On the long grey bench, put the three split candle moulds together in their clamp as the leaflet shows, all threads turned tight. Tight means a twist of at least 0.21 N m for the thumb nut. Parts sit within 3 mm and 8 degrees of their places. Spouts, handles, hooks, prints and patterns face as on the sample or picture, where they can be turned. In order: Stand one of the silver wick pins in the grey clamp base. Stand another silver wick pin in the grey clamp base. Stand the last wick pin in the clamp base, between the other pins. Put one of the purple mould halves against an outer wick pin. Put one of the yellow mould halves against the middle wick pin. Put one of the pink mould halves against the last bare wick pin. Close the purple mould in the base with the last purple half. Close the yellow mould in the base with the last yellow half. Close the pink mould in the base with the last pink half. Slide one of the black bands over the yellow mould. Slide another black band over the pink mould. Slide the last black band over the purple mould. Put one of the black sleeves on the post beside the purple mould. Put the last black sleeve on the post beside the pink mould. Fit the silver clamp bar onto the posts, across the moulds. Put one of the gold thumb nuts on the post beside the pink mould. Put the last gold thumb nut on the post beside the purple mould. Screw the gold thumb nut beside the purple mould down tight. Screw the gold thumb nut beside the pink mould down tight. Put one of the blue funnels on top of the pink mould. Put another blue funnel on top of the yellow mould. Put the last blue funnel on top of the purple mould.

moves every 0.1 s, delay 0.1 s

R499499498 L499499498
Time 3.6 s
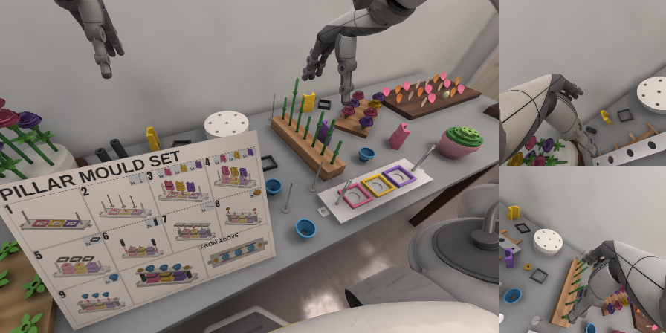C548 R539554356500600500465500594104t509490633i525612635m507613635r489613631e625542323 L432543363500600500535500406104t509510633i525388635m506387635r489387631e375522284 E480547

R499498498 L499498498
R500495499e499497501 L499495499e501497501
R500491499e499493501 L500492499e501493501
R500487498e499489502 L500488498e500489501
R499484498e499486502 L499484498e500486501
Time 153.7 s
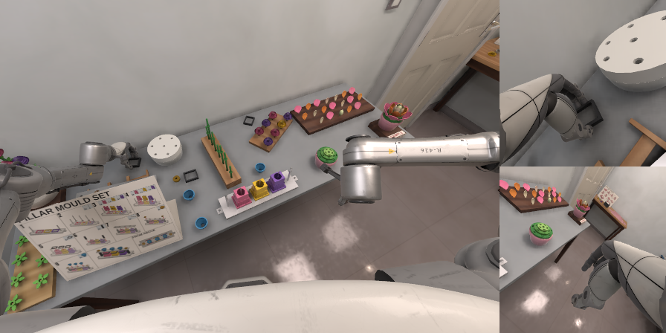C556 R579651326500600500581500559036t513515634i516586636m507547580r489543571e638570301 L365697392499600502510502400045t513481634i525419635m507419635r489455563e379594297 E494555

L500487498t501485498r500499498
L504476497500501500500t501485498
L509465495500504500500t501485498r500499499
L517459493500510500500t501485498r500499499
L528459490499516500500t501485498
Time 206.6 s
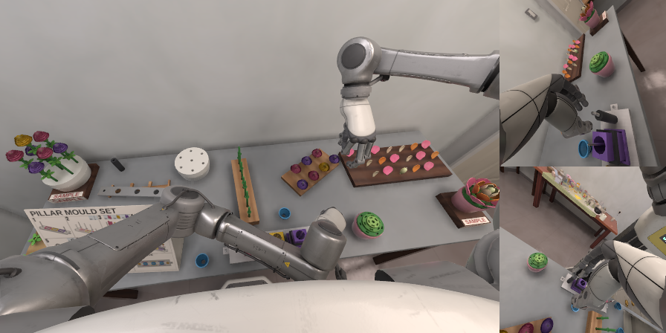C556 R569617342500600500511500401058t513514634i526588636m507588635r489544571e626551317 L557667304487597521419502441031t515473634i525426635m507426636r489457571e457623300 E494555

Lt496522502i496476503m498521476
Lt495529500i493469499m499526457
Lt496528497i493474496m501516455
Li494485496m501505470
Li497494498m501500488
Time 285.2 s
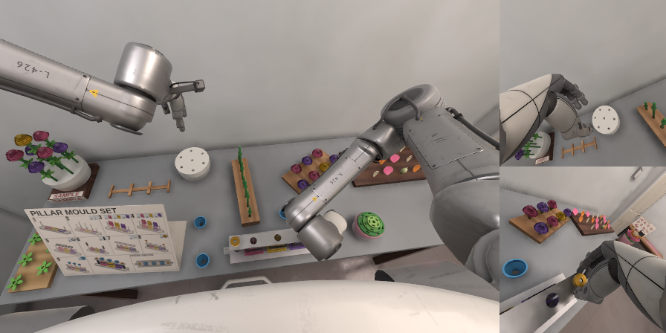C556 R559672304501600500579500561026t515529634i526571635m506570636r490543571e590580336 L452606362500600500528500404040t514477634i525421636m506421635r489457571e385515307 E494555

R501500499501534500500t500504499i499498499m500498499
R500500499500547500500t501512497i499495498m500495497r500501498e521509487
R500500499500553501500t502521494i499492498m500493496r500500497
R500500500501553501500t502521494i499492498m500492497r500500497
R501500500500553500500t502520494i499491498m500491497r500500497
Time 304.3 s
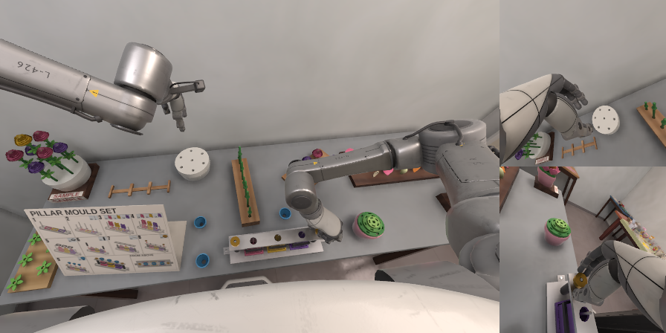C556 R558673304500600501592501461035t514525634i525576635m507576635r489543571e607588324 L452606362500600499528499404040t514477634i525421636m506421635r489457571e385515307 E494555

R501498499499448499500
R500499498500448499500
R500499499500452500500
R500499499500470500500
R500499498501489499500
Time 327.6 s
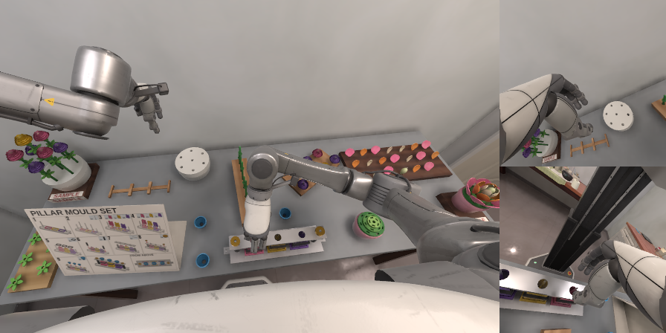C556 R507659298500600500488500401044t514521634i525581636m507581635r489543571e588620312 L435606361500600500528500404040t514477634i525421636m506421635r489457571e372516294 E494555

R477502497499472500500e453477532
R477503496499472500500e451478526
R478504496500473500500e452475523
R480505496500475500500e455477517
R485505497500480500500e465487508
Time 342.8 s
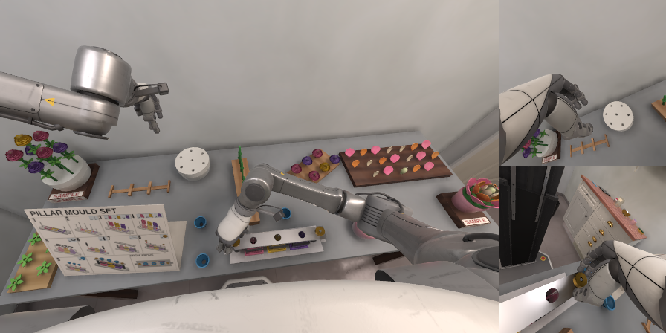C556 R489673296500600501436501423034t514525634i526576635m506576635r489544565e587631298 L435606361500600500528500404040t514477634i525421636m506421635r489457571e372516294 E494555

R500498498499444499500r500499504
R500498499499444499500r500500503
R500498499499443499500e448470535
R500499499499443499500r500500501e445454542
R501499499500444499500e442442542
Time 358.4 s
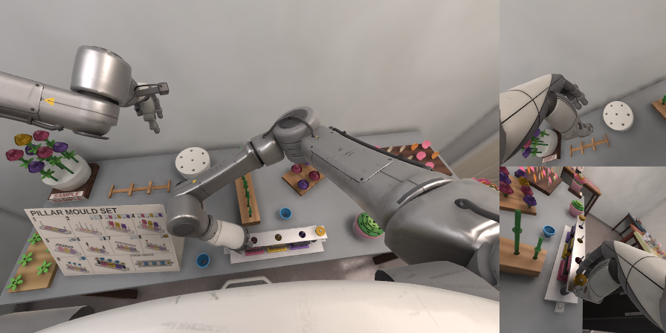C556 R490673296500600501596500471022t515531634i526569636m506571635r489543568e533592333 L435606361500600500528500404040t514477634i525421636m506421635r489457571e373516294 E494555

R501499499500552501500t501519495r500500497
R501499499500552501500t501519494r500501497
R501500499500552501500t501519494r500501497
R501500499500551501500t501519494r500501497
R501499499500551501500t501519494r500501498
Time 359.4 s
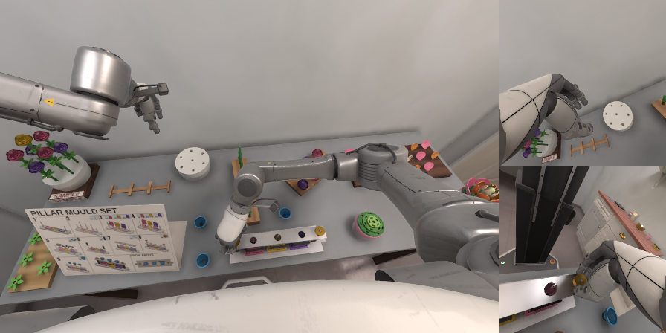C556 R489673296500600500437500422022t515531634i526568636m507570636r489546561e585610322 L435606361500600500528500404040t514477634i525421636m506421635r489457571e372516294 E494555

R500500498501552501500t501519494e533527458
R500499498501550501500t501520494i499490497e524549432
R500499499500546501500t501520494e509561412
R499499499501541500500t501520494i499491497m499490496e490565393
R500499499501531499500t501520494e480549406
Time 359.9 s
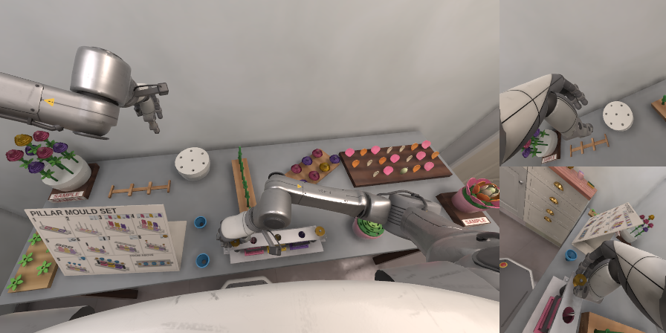C556 R489673296499600499400499503022t515531634i526568636m507570636r489547560e600629292 L435606361500600500528500404040t514477634i525421636m506421635r489457571e372516294 E494555

R501500499501516499500t501521494
Rt500520494
Rt500519494
R501499499t500520494m500489496
Rt500510497i499495498m500495498e497502498
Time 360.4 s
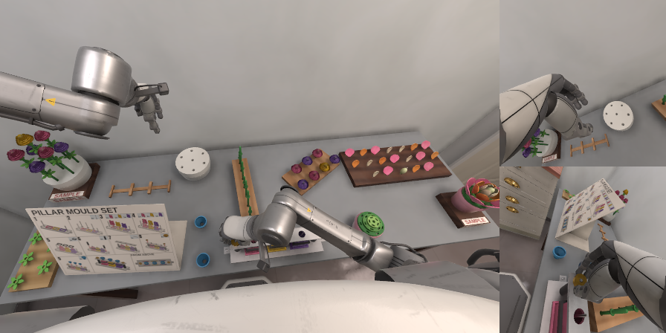C556 R490673296500600500405500532022t515531634i527568635m507570636r489547560e595642268 L435607361500600500528500404040t514477634i525421636m506421635r489457571e372517295 E494555

R500499499500499500500t500499500i500499500m500499500e495503495
R501499499500497500500i499500500m500501500e495503496
R501499499500494499500i500501500e497501500
R501500499500487499500t500499500m500501500e496500505
R501500499500479500500i500501500e497498513
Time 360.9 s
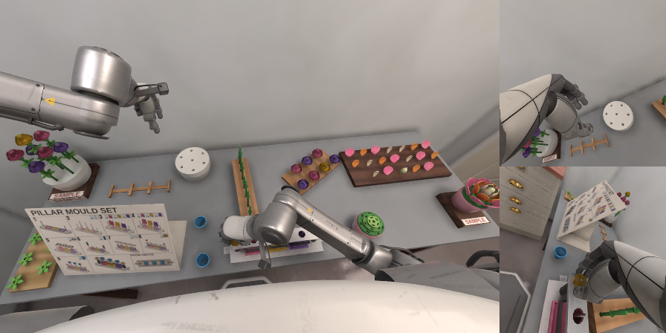C556 R490673296500600500404500527026t515529634i527570636m507572636r489547560e594643266 L435606361500600500528500404040t514477634i525421636m506421635r489457571e372516295 E494555

R500500499500469500500t499495500i500505500m500505500
R500499499499458500500t499494499i499508499m500505499r500498505
R501499500499451500500t499496500i499506500r500497507e494475566
R501499501499449500500t500499500i499502500m500501500r500497507
R501499500499448500500t500502500r500499506
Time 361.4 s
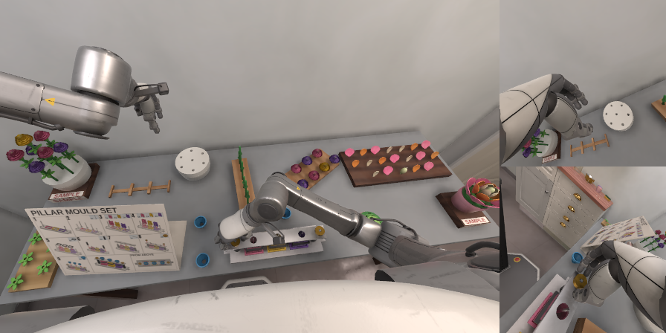C556 R489673296500600501406501465037t514524634i526577635m507577635r489545564e592636286 L435606361500600500528500404040t514477634i525421636m506421635r489457571e372516295 E494555

R500499499499448500500
R500499498499449499500t500501500r500500503
R500499498499449499500
R500499499500449499500
R500499500500448499500
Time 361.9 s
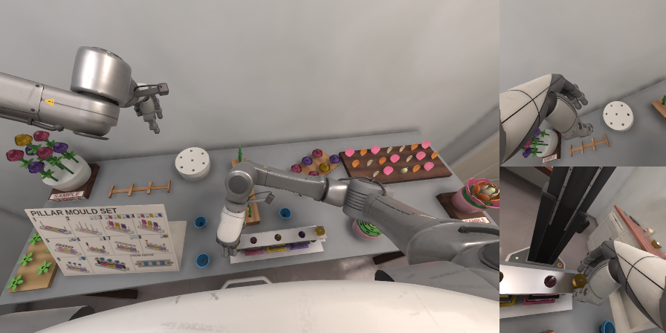C556 R489673296499600500474500403035t514525634i526576635m507577636r489543571e575626310 L435606361500600500528500404040t514477634i525421636m506421635r489457571e372516294 E494555

R500499499500449499500e452470533
R500499498500449499500e449455539
R501499499500449499500e446447537
R502499500500449499500e448455523
R502499499500449499500e449459514
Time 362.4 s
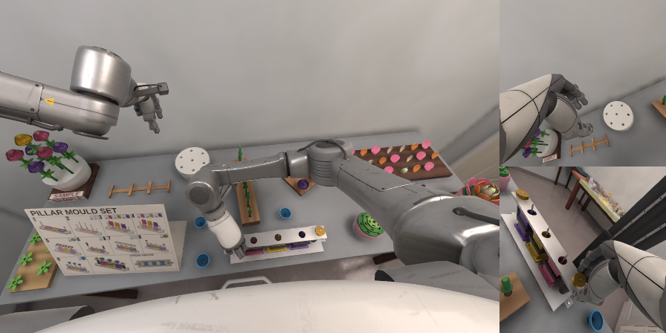C556 R489673295499600500564501423035t514525634i526576635m507577636r489543571e550606328 L435606361500600500528500404040t514477634i525421636m506421635r489457571e372516294 E494555

R502499499500449499500
R502499499500449499500
R502500499501449499500
R502499499501449500500
R501499499500449500500e475481498
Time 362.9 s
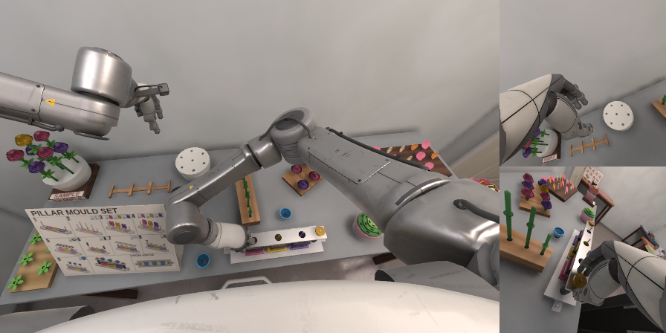C556 R490673296500600500600500508035t514525634i526576635m507577636r489543571e527590332 L435607361500600500528500404040t514477634i525421636m506421635r489457571e373516295 E494555

R501499499500461499500e488493498
R501499499500482499500
hold
R501500499501500500500
hold
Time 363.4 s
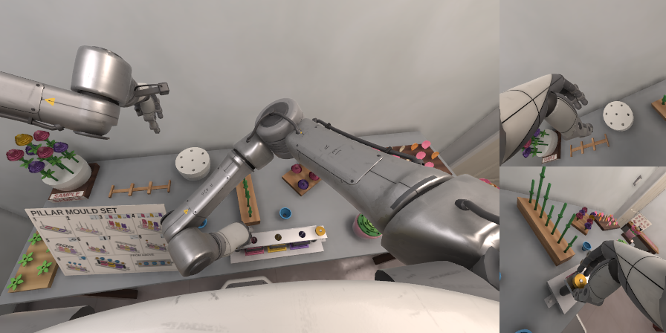C556 R490673296501600500581500559035t514525634i526576635m507577636r489543571e520585331 L435606361500600500528500404040t514477634i525421636m506421635r489457571e373516295 E494555

hold
Rt501503500i500496500m500496500
R501499498500501501500t501505500i500495500m500494500
R501499499500503501500i500495500m500494499
R501499499500506500500t501504500i500495500m500494499
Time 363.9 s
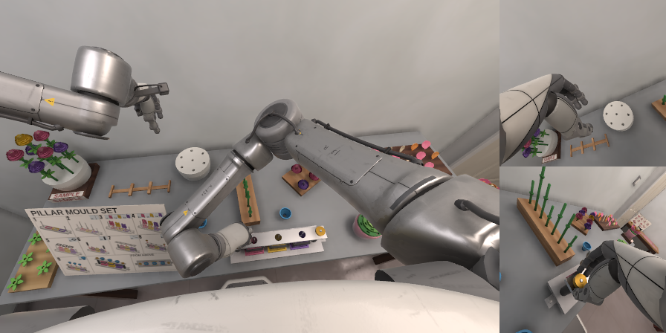C556 R490673296500600500581499558030t515527634i526573636m507573636r489543571e520585331 L435606361500600500528500404040t514477634i525421636m506421635r489457571e373516295 E494555

R501500499500512500500t500499500i500495500m500499500
R501500499500520500500i500494500e503499502
R501500499500533500500t501507498i499497499m500496498r500500499
R500499499500545501500t501515497i498494498m500492497r500500497
R501499499500551501500t501516496i498494497
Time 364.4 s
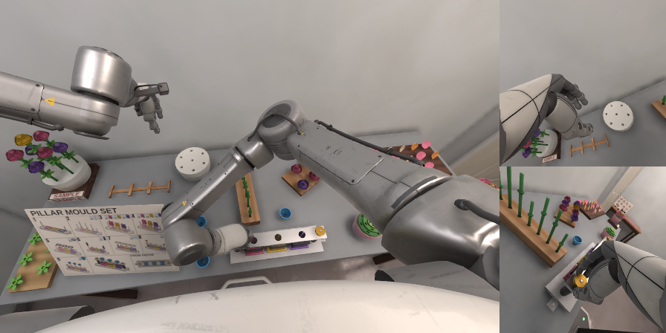C556 R489673296501600501596499529025t515529634i526569636m507572636r489543571e523587331 L435606361500600500528500404040t514477634i525421636m506421635r489457571e373516294 E494555

R501500499500552501500t501515496i498491497m499490496r500500497
R501500498500552501500t501516495i499490497m499489496r500500497
R501499498500552501500t501517495r500500497
R501499498500552501500t501517495i498490497r500500497
R501499499500551501500t501517495r500501497
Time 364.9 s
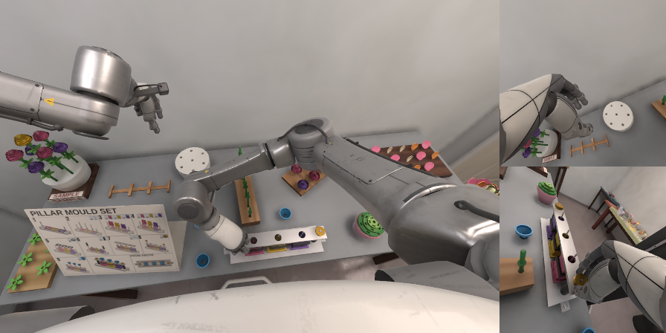C556 R489673295500600501578500438022t516532634i527569635m506571635r489543566e542599332 L435606360500600500528500404040t514477634i525421636m506421635r489457571e372516294 E494555

R501499499500551501500t501517495r500501497
R500499498500551501500t501517495r500501497
R500499498500552501500t501517495
R500500499500552501500t501518494r500501498
R500500499500552501500t500518494e552518475
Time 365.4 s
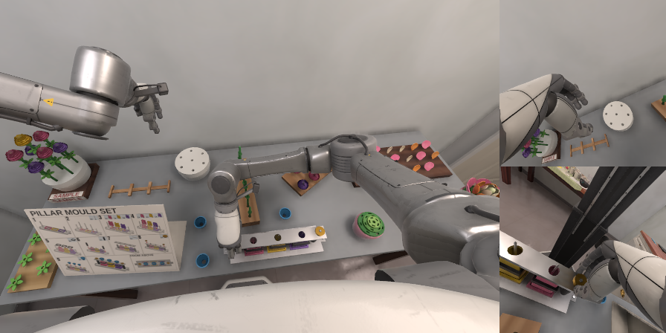C556 R489673296501600501493501400022t515531634i526569635m506570635r489545562e568607327 L435606360500600500528500404040t514477634i525421636m506421635r489457571e372516294 E494555

R500499499500552501500t500518494r500502499
R500499499500551501500t500518495e544515471
R500500499500551500500t500518494
R500500499500552500500t500518494e532520463
R499499498501551501500t500518494e524539441
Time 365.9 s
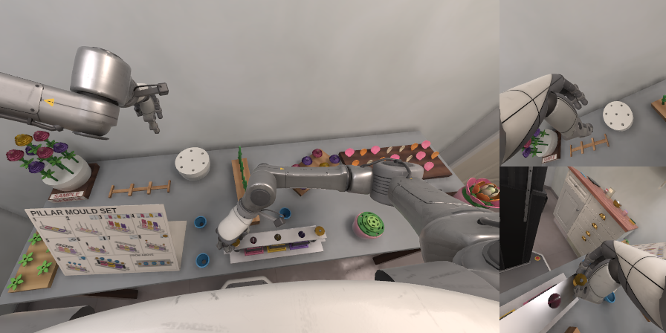C556 R489673296501600500414501449022t515531634i526568635m506570635r489547560e593616314 L435606361500600500528500404040t514477634i525421636m506421635r489457571e372516294 E494555

R499499498501546501500t500518494e511554419
R499499499501541500500t500519495i499492498e494557405
R500499499501533500500t500519495e482547408
R501499499501519499500t500519495
Rt500518494i498492497
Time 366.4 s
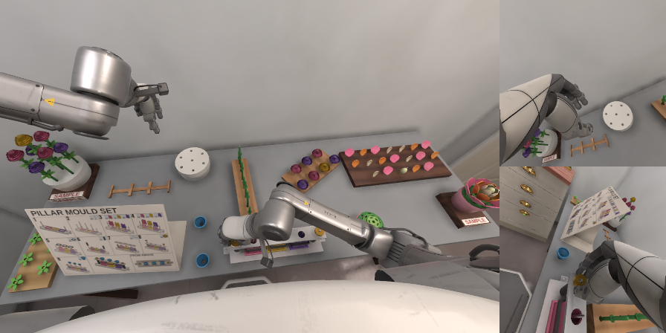C556 R489673296499600500403499526022t515531634i526568635m506570635r489547560e596640272 L435606361500600500528500404040t514477634i525421636m506421635r489457571e372516295 E494555

Rt499517495i498491497
Rt499518494
Rt499511497i499495499m500494498e497502497
R500499499500499500500t500502500i500499500m500499500e496503494
R500499499500497500500t500499500i500501500m500501500e496503495
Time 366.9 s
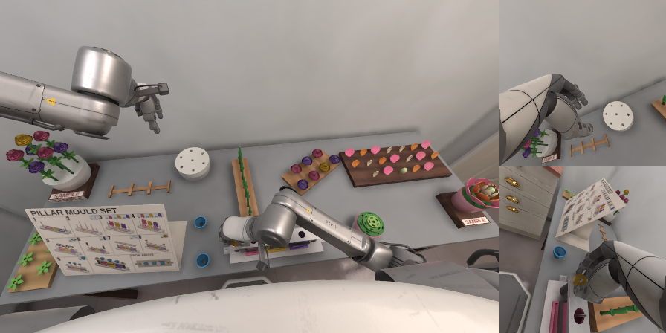C556 R489673296500600500405500531022t515531634i526568635m506570635r489547560e594642267 L435606361500600500528500404040t514477634i525421636m506421635r489457571e372516295 E494555

R501500499500495500500e497501499
R501500499500490500500t500500499i500501500m500501500e498500504
R501499499500481500500t500499500i500501500m500501500e496499510
R500499499500471500500t499496500i500504500m500504500
R500500499500459500500t499495500i499506499m500505499r500498504
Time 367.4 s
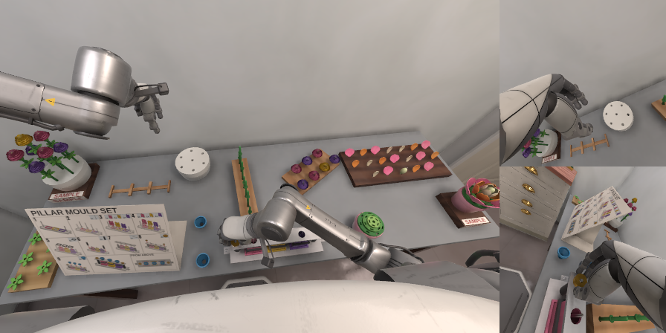C556 R489673296500600501401500515026t515529634i527570636m506572636r489547560e593643267 L435606361500600500528500404040t514477634i525421636m506421635r489457571e372516295 E494555

R500500500499452500500t499495500i499505500m500503500r500497507
R501500501499449500500t500498500r500497507e486474565
R501499500499448499500t500501500r500499506
R501499500499449499500r500500504
R500499499499448500500r500500503
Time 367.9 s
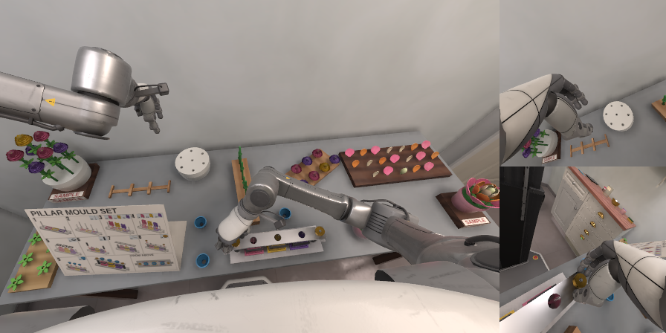C556 R489673296500600501424501435036t514524634i526576636m506576636r489543568e588632296 L435607361500600500528500404040t514477634i525421636m506421635r489457571e372516294 E494555

R500499498499448500500
R501499499500448499500r500500501
R501499500500448499500e452481529
R500499499500448499500e451471533
R500499498500448498500e448456539
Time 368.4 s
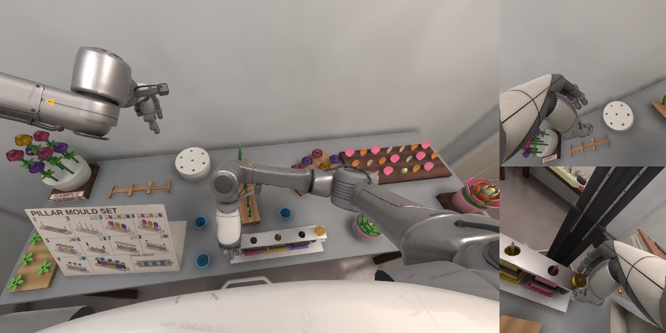C556 R489673296499600501509501400035t514525634i526576636m506576636r489544571e566622316 L435606361500600500528500404040t514477634i525421636m506421635r489457571e372516294 E494555

R501499499500449498500e445446538
R502500500500449499500e448455525
R502499500500449499500e449459515
R502499499500448499500
R502499499501448499500
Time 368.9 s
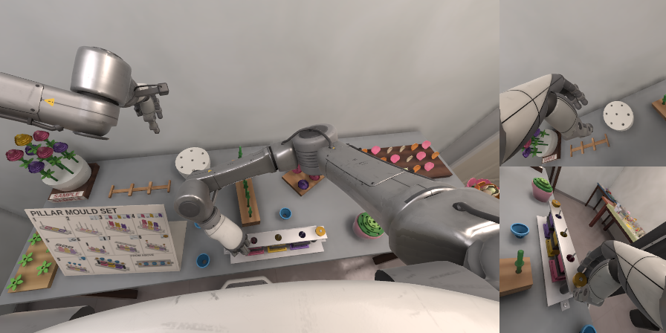C556 R489673295499600500587500450035t514525634i526576636m506576636r489544571e540599331 L435606360500600500528500404040t514477634i525421636m506421635r489457571e373516294 E494555

R502499499501449500500
R502499499500457499500
R501499499500476499500
hold
hold
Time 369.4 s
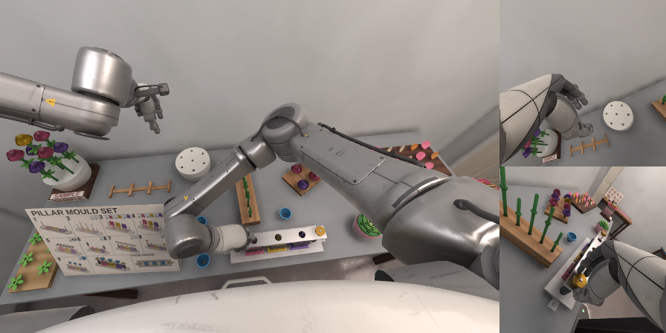C556 R489673296500600500596500526035t514525634i526576636m506576636r489544571e524588332 L435607361500600500528500404040t514477634i525421636m506421635r489457571e373516295 E494555

R502500500i500499500m501498500
R502500500500502500500t501504501i500495500m501495500
R502500499500504500500i500495500m500494500
R501499499500506500500t501504500i500494500m500494500
R501499499500512500500t501506500i500494500m500494500
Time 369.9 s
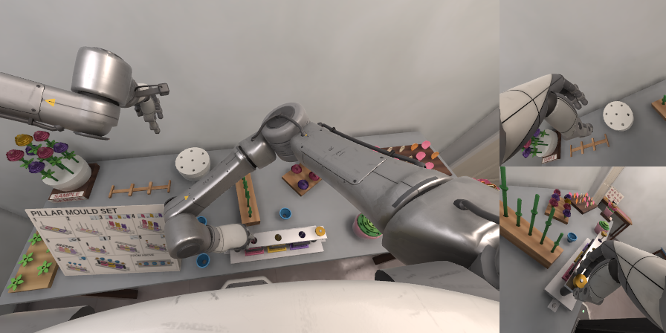C556 R490673296500600500597500524028t515528635i526572636m507572636r489544571e524588331 L435607361500600500528500404040t514477634i525421636m506421635r489457571e373516295 E494555

R501500499501520501500t500501500i500494500m500499500
R501500499501533501500t500505499i500498499m500497498
R501500500500545501500t501512497i499495498m499493497r500500498
R501500500500552501500t502520494i498492497m499489496r500500497
R501499499500553500500t502521494i498490497m499489496r500500497
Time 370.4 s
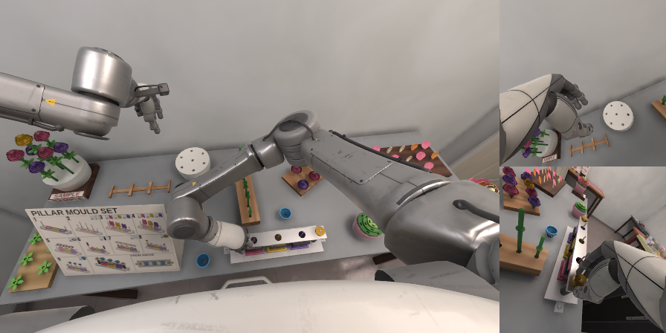C556 R490673296500600501597500475024t515530635i526570636m507570636r489544571e533594332 L435607361500600500528500404040t514477634i525421636m506421635r489457571e373516295 E494555

R501499499500553500500t502521494i498489497m500488496r500500497
R502500500500552501500t502520494r500500497
R502499499500552501500t502520494r500500497
R502499499500549501500t502520494r500500497
R501499500500530501500t502521494r500501497
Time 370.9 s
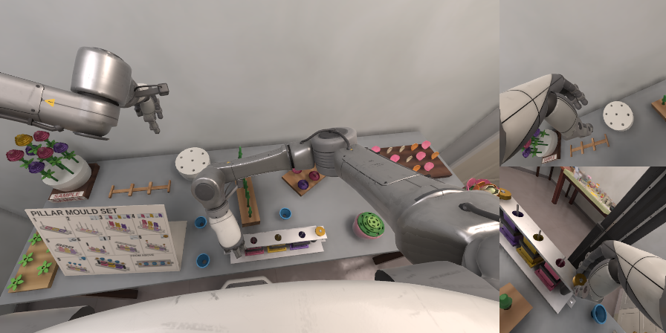C556 R489673296501600500533500406022t515531634i526569636m507569636r489544566e557604330 L435607360500600500528500404040t514477634i525421636m506421635r489457571e373516294 E494555

R501499500500511501500t502521493r500501497
R501500499t502520494r500501497
Rt501520494r500501498
R501499499500501501500t502524492i498487496m499487494
R501499499501509500500t503531488i497483494m499484492r500502499
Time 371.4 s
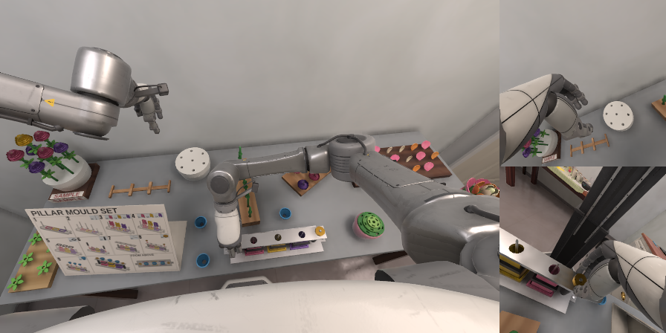C556 R489673296500600500506500400022t515531634i526569636m507569636r489545561e565607329 L435607361500600500528500404040t514477634i525421636m506421635r489457571e372517294 E494555

R502499499501520500500t503532487m499483492
R502499499500531501500t503533487i497482494m499483492
R502499499500538501500t503533487
R502499499501541500500t503533487
R501499499501539500500t503533487
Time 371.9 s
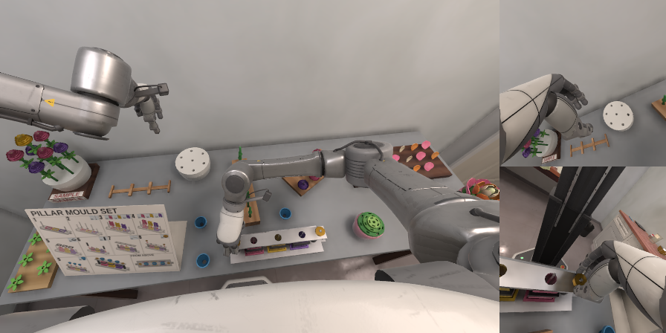C556 R490673296500600500465500406021t515531634i526569636m506568635r489547560e577609325 L435607360500600500528500404040t514477634i525421636m506421635r489457571e372516294 E494555

R501499499500526501500t503533487
Rt503533487
Rt503534487
Rt503534487
R500499500500504500500t503534487
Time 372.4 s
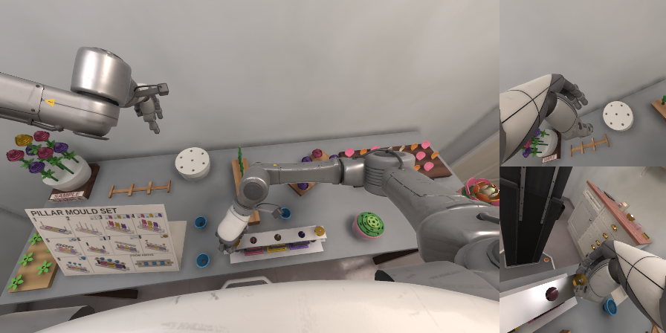C556 R489673296500600500433500425021t515531634i526568636m506569636r489547560e587611320 L435606361500600500528500404040t514477634i525421636m506421635r489457571e372517295 E494555

R501500499500520500500t503534487
R501499499501534500500t503534487
R501499500501527501500t502533487i497484494
Rt502532487m500480492
Rt502532487i497487495
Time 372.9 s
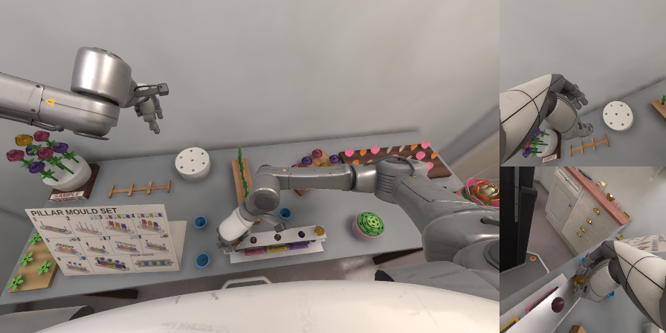C556 R489673296500600500413500451020t515532634i526565635m506570636r489547560e594613316 L435606361500600500528500404040t514477634i525421636m506421635r489457571e372517295 E494555

Rt502532487m500479491
Rt501525492i498490497m500484494
Rt500509498i499496499m500494498
Rt500499500i500500499m499500500
Ri500501500m499500500
Rm499500500
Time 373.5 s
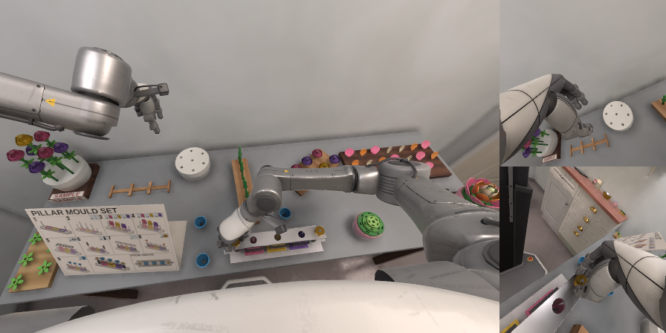C556 R490673296500600500412500453022t515531635i526566635m507571637r489547560e594614315 L435606361500600500528500404040t514477634i525421636m506421635r489457571e372517295 E494555

Rt500499500i499500500m500500499
Rt500498499i499501499m500503499
Rt499494499i499506499m500506499r500499503
Ri499508499m500506499r500497506
Rt499497500i499508500m500502500r500497507
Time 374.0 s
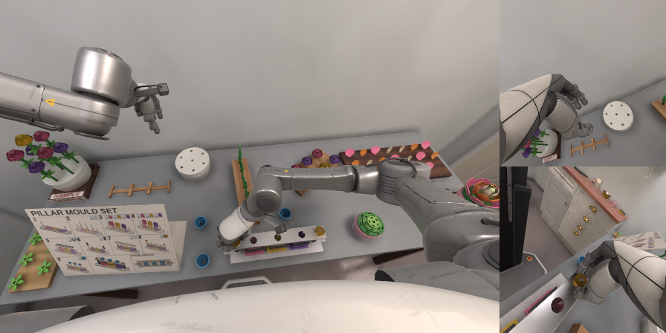C556 R490673296500600500412500453029t515528634i526571635m506575636r489547561e594614315 L435607361500600500528500404040t514477634i525421636m506421635r489457571e372517295 E494555

Ri500504501r500498507
Ri500500501m501498500r500499505
R500499498500499500500
R500499498500496500500i500498500r500500502
R501500499500492500500
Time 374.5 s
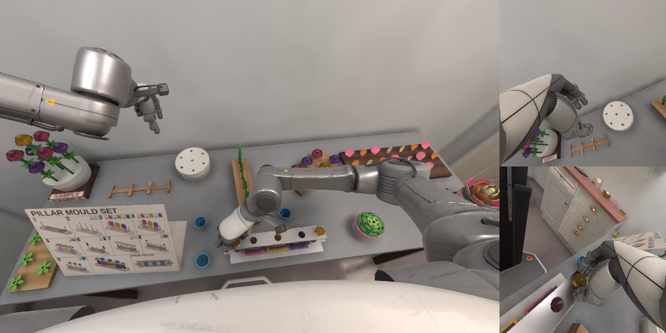C556 R489673296500600500412500453036t514525634i526577636m507577635r489543570e594614315 L435607361500600500528500404040t514477634i525421636m506421635r489457571e372517294 E494555

R501500500500484500500
R501499499500478500500
R500499499500483500500
R500500499500492500500
hold
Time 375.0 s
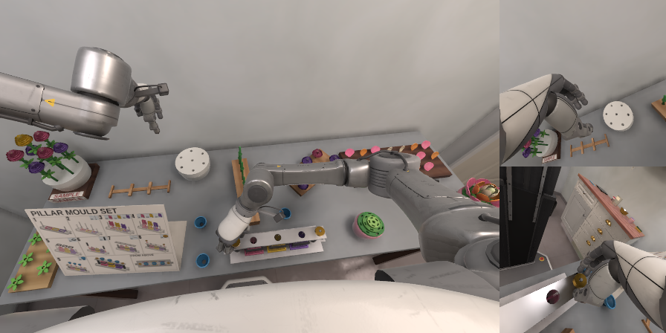C556 R489673296500600500428500431036t514525634i526576636m507576635r489543571e589611319 L435607361500600500528500404040t514477634i525421636m506421635r489457571e372516294 E494555

hold
hold
hold
Rt500501500i500498500m500498500
R501499499t501504500i500495500m500495500
R501499499500501500500i500495500m500495500
